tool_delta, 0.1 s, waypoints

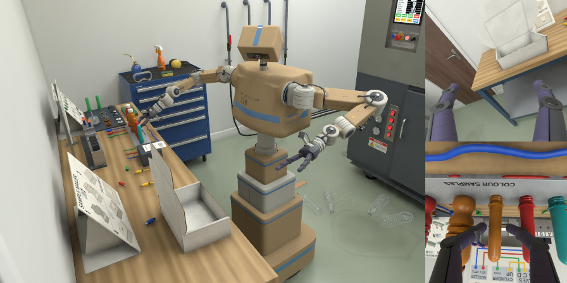R -517 792 1837, -79 53 -31, 36 0 -93, 33, tips 0 -25 146, 0 25 147. L 248 689 1083, -80 29 -53, -38 43 82, 126, tips 0 75 146, 0 -74 147. Base. Camera 865, -3 45 89, 100 7 0

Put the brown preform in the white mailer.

R500499509500500500491t500506500i500495500 L499500500500500500500 B500500500
